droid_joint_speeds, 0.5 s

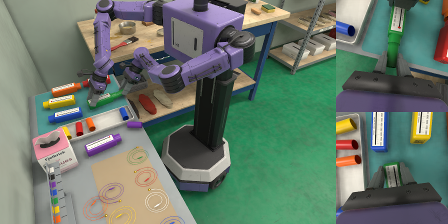R joints 96 54 62 113 32 70 64, 549 -233 38, 50 -8 -86, -16 -99 0, 44. L joints 73 -17 75 87 1 107 69, 380 -208 30, 62 -9 -78, -15 -99 0, 29. Torso joints 730. Base. Camera 800 698 779, -45 -57 -69, -77 64 -3

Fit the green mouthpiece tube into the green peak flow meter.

[0.00, 0.00, 0.00, 0.00, 0.00, 0.00, 0.00, 0.64, 0.02, -0.02, -0.08, 0.02, -0.11, 0.02, 0.08, 1.00, 0.000, 0.000, 0.000, 0.000]
